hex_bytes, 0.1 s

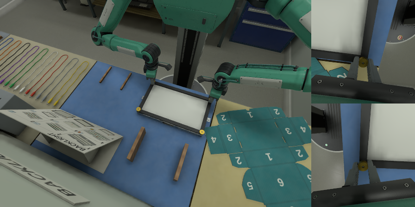R -38 734 570, 0 100 0, -16 0 -99, 22. L 279 734 439, 0 100 0, 42 0 91, 20. Base. Camera 1549, -3 87 49, 100 3 0

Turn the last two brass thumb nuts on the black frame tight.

8008008008017FD7F7B658008008008008007F4B71800800800
